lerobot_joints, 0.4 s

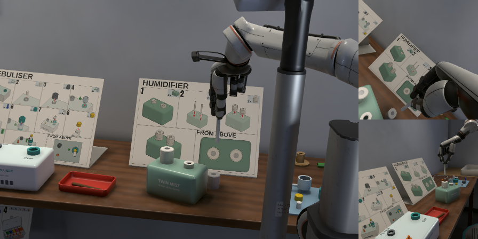R joints -42 -24 113 -50 68 29, 449 231 251, 12 0 -99, 99 6 12, 0, tips 21 58 176, 34 74 178, 9 77 178, -14 61 79, -31 59 72. Torso joints 281. Camera -992 379 688, 95 -2 -31, -1 -100 5
{"j1.pos": -41.8, "j2.pos": -23.7, "j3.pos": 113.2, "j4.pos": -49.7, "j5.pos": 67.6, "j6.pos": 28.6, "grip.pos": 0, "thumb_x.pos": 21.3, "thumb_y.pos": 57.5, "thumb_z.pos": 176.5, "index_x.pos": 33.8, "index_y.pos": 74.3, "index_z.pos": 178.2, "middle_x.pos": 8.6, "middle_y.pos": 77.3, "middle_z.pos": 177.8, "ring_x.pos": -14.1, "ring_y.pos": 61.1, "ring_z.pos": 79.4, "little_x.pos": -31.1, "little_y.pos": 59.3, "little_z.pos": 72.3, "t1.pos": 281.2}

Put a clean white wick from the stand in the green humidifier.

{"j1.pos": -54.7, "j2.pos": -21.1, "j3.pos": 108.9, "j4.pos": -55.6, "j5.pos": 76.1, "j6.pos": 33.4, "grip.pos": 0, "thumb_x.pos": 22.3, "thumb_y.pos": 68.6, "thumb_z.pos": 172.8, "index_x.pos": 32.3, "index_y.pos": 69.2, "index_z.pos": 176.3, "middle_x.pos": 8.1, "middle_y.pos": 71.8, "middle_z.pos": 175.2, "ring_x.pos": -14.3, "ring_y.pos": 61.6, "ring_z.pos": 79.1, "little_x.pos": -30.4, "little_y.pos": 58.9, "little_z.pos": 72.8, "t1.pos": 281.1}
